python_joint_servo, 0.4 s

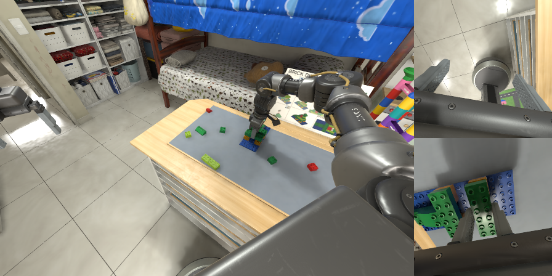R joints 87 52 -108 67 -71 6 77, 552 -524 66, 0 0 -100, -48 88 0, 30. L joints 129 20 -129 80 -74 40 142, 591 259 360, 0 0 -100, 0 -100 0, 110. Torso joints 737. Base. Head -26 46. Camera 123 -36 655, 63 -30 -72, -44 -90 0
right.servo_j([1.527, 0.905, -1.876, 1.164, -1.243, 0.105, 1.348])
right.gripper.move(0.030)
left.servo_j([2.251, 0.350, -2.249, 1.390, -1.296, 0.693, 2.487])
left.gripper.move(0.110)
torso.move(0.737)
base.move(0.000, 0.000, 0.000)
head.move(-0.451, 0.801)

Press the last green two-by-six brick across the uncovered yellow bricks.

right.servo_j([1.512, 0.900, -1.876, 1.154, -1.229, 0.103, 1.343])
right.gripper.move(0.018)
left.servo_j([2.251, 0.349, -2.250, 1.389, -1.296, 0.695, 2.486])
